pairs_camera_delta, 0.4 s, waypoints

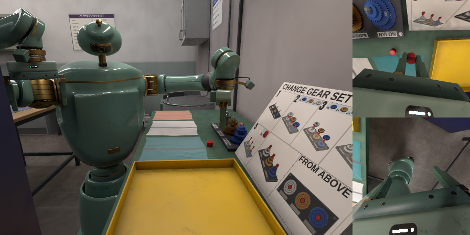R -400 -40 565, 1 97 26, -81 16 -56, 110. L 165 19 678, 2 96 26, -25 26 -93, 23. Base. Camera 322, -1 -97 -26

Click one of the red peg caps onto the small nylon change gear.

R: position x=+1 y=+0 z=+0 | L: position x=+70 y=-26 z=+55 rotation rx=-0.3 ry=-12.8 rz=-3.3 grip=-9 | base forward=+0 left=+0 turn_left=+0.0
